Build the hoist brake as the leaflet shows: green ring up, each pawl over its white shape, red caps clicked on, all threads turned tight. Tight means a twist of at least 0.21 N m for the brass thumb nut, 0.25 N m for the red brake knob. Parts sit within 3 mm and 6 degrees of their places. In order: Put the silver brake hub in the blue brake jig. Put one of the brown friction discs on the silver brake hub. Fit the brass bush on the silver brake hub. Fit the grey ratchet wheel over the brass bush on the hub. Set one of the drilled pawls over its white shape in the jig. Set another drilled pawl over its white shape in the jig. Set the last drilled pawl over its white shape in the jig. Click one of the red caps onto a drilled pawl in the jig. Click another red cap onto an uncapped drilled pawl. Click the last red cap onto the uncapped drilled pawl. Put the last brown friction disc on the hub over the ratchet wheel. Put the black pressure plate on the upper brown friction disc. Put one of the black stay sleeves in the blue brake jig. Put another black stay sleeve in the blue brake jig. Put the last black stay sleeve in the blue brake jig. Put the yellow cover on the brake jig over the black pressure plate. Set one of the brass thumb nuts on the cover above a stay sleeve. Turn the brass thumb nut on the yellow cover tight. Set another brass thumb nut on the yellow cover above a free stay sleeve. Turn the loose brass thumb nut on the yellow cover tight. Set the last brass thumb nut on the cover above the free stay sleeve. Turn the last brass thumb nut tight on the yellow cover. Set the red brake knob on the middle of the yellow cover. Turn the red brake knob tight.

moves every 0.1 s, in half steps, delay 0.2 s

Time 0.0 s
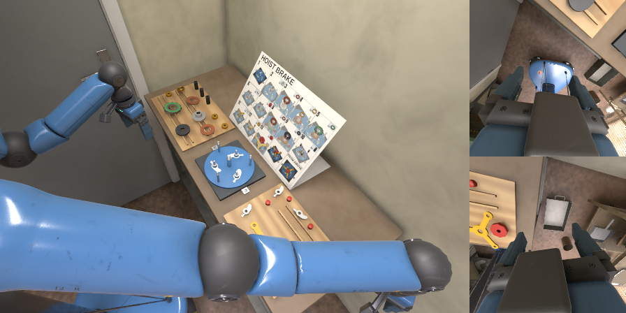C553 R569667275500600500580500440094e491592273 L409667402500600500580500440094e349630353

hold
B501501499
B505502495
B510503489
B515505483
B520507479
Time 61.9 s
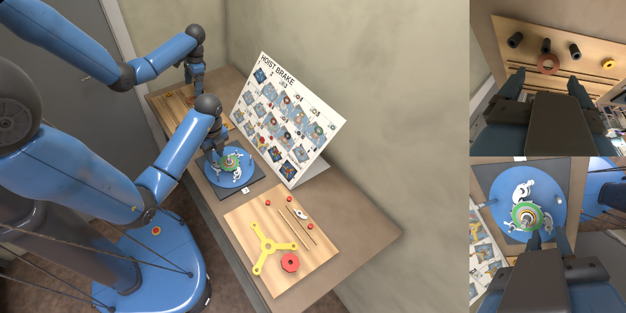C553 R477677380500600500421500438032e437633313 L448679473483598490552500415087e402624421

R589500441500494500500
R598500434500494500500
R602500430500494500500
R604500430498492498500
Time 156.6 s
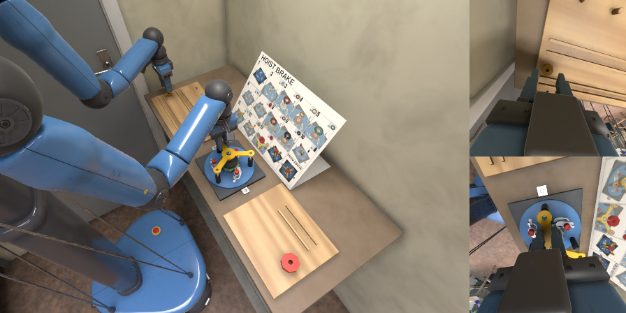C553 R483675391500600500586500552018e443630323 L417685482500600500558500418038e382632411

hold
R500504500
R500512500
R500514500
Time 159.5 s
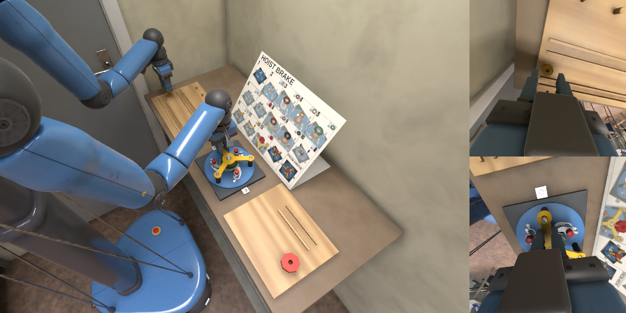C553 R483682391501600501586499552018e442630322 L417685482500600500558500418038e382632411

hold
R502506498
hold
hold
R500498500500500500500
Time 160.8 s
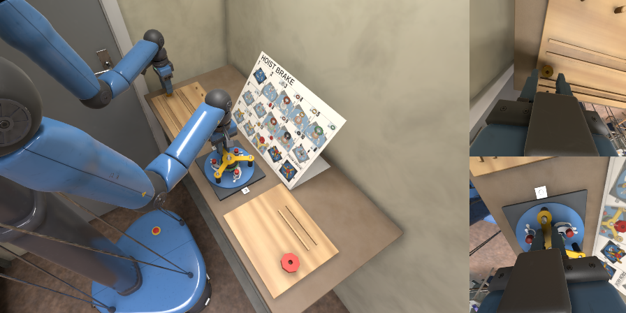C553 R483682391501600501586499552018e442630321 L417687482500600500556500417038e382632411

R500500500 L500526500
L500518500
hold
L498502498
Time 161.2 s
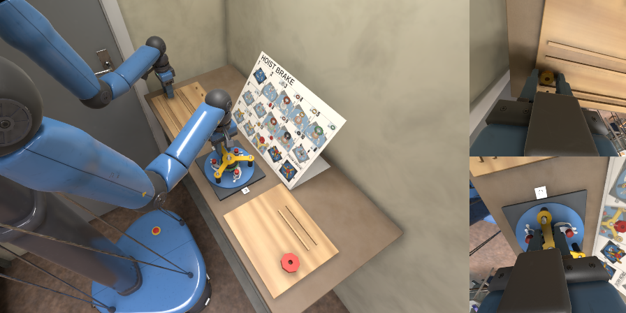C553 R483682391501600501586499552027e442630321 L417693482500600500555500416038e382632411

hold
hold
L500498500500500500479
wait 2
L500500500
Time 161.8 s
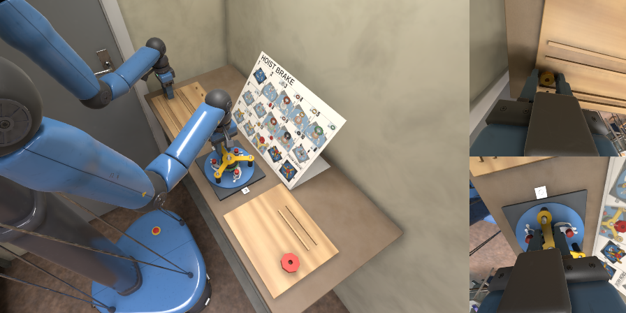C553 R483682391501600501586499552027e442630321 L417694482500600500555500416038e382632410

hold
hold
hold
hold
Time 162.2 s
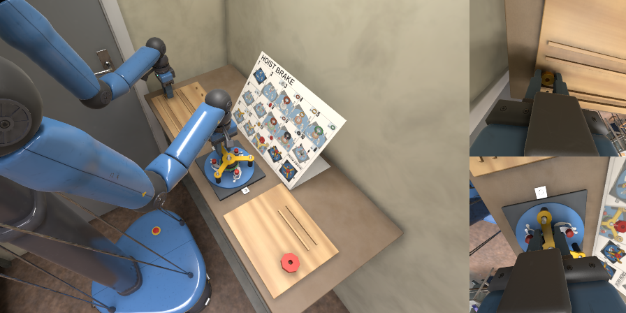C553 R483682391501600501586499552027e442630321 L417694482500600500555500416027e382632410

R500478500500500500534 L500482500
R502458496 L502460500
R511460477500506500500 L504430496
R521472455500512500500 L507408488
R538486426500520500500 L520422469
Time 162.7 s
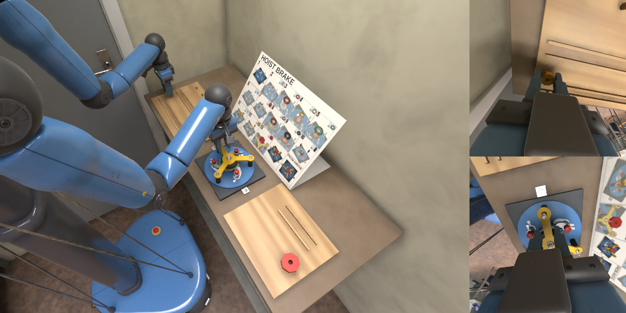C553 R483676390501600501586498551032e442630322 L417688482500600500555500416027e382632410

R551496403500528500500 L535450450
R558500390498534502500 L548474431500498500500
R560500388498538502500 L559492418
R560500388500542500500 L565500410
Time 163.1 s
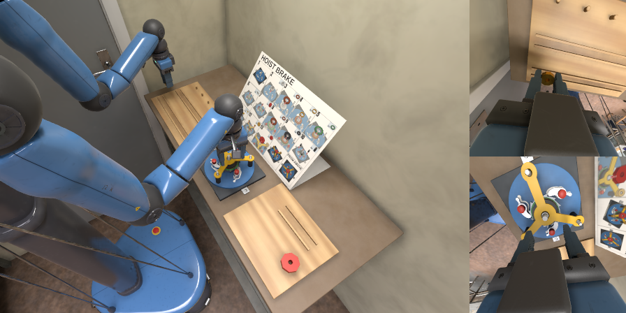C553 R492674372501600501594499535061e441632314 L423673474500600500555500416027e383632408

R558500388500544500500 L567500408498498500500
R558500388498544500500 L567500406
R560500388498544500500 L569500406500498498500
R560500388498544500500 L569500406
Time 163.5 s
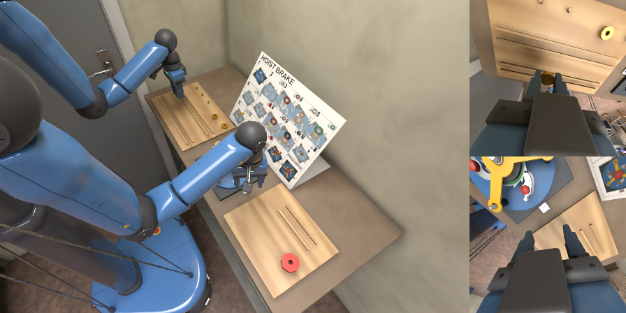C553 R506674348500600502600500504061e440633306 L437673454499600500556501417027e382633401

R560500388498544500500 L569500404498498498500
R562500388498544498500 L569500406
R562500388498542498500 L569502406498498500500
R556500397498536500500 L569500406
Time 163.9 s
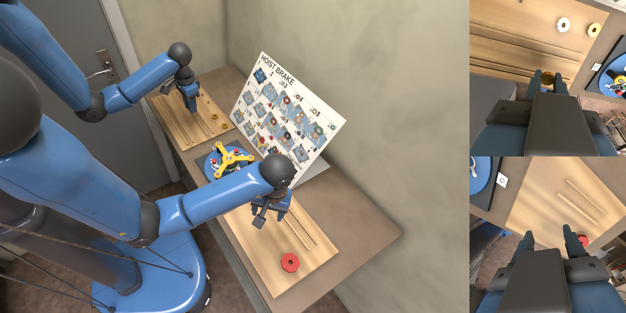C553 R519674323500600501595501470061e443633303 L452673433500600501557500418027e383633397

R549504409498530500500 L569500406
R536524432498524500500 L567500410
R523542455498518500500 L561500418500498498500
R513544477498512500500 L550500433
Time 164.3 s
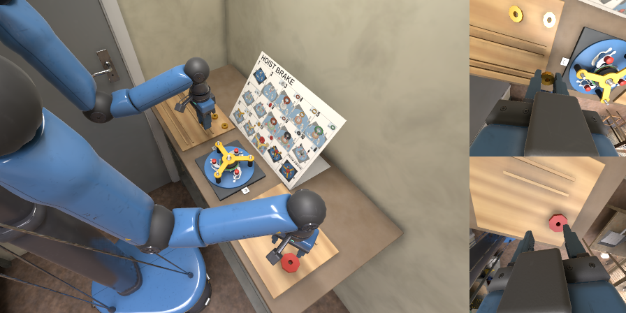C553 R530675302500600501584501446061e451631300 L467673412499600500558501418027e390632396

R506534494 L537502450
R500518500 L522506471498500500500
L511508485
hold
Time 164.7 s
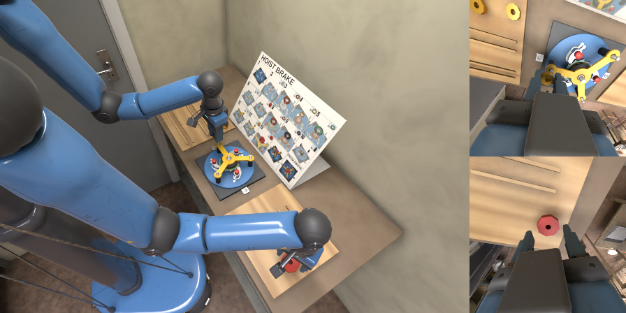C553 R533684297499600500580501440061e453631298 L477674399500600501559501419027e399630393

hold
L500500500
hold
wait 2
R500500500
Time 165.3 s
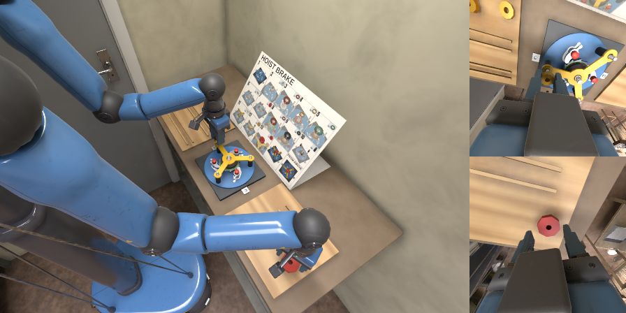C553 R532684297500600500580500441061e453631298 L478675398500600500559500419027e400630393

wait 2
L500506502
L500512502
L500514500500500498500
L500514500
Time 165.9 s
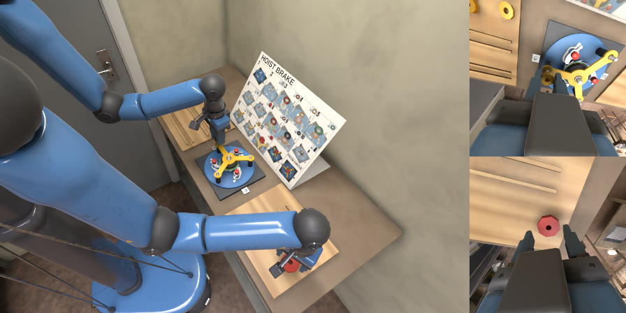C553 R533684297500600500580500441061e453631298 L478676398500600500559500419027e400630393

L498512500
L500512500500508500500
L500508500500546500500
L500502500500586500500
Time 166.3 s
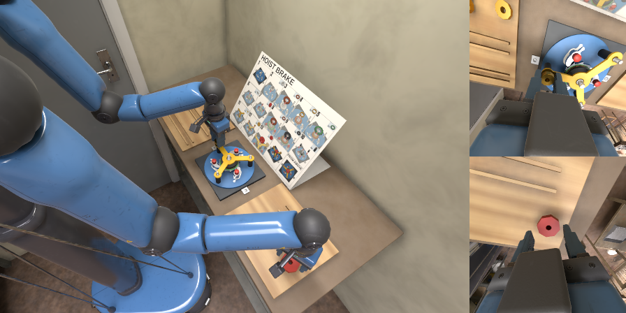C553 R533684297500600500580500441061e453631298 L478679398501600500558500418027e399630393

L500502502500606500500
L500502502500602500500
L500502502502562500500
L500502502502522500500
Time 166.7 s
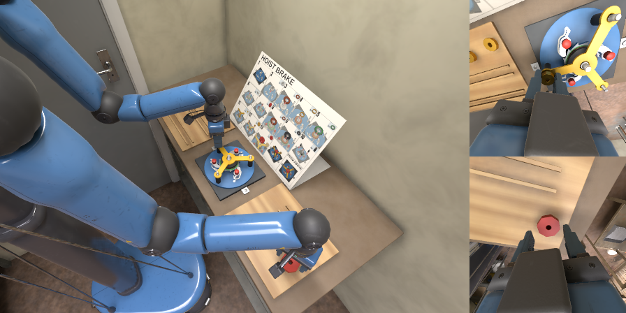C553 R532684297500600500580500441061e453631298 L478679398501600500498500400027e399630393

hold
hold
L500500500500500500500
hold
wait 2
